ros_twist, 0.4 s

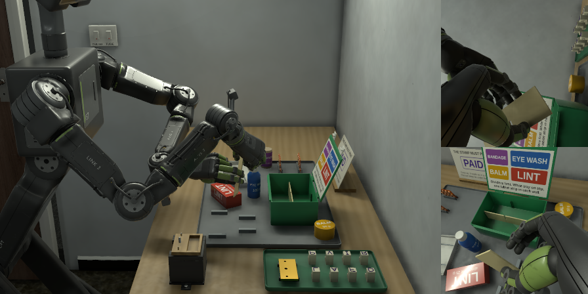R 531 -17 209, -23 63 -74, 96 4 -26, 26, tips 15 26 124, 24 67 125, 6 68 125, -10 40 66, -22 39 59. L 505 -30 149, 87 29 -39, -47 70 -54, 34, tips 16 -23 124, 24 -72 125, 6 -71 125, -10 -43 56, -22 -42 51. Base. Camera 517 -1423 778, -4 93 -35, 100 3 -2

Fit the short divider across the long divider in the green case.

right_twist: {linear: {x: -0.015, y: 0.042, z: -0.042}, angular: {x: -0.04, y: -0.01, z: -0.05}}
right_gripper: {position: 0.018}
right_thumb: {thumb_x: 0.000, thumb_y: 0.009, thumb_z: 0.000}
right_index: {index_x: 0.000, index_y: -0.004, index_z: 0.000}
right_middle: {middle_x: 0.000, middle_y: -0.013, middle_z: 0.000}
right_ring: {ring_x: 0.000, ring_y: 0.000, ring_z: 0.000}
right_little: {little_x: 0.000, little_y: 0.000, little_z: 0.000}
left_twist: {linear: {x: 0.000, y: 0.000, z: 0.000}, angular: {x: 0.00, y: 0.00, z: 0.00}}
left_gripper: {position: 0.019}
left_thumb: {thumb_x: 0.000, thumb_y: 0.000, thumb_z: 0.000}
left_index: {index_x: 0.000, index_y: 0.000, index_z: 0.000}
left_middle: {middle_x: 0.000, middle_y: 0.000, middle_z: 0.000}
left_ring: {ring_x: 0.000, ring_y: 0.000, ring_z: 0.000}
left_little: {little_x: 0.000, little_y: 0.000, little_z: 0.000}
cmd_vel: {linear: {x: 0.000, y: 0.000}, angular: {z: 0.000}}
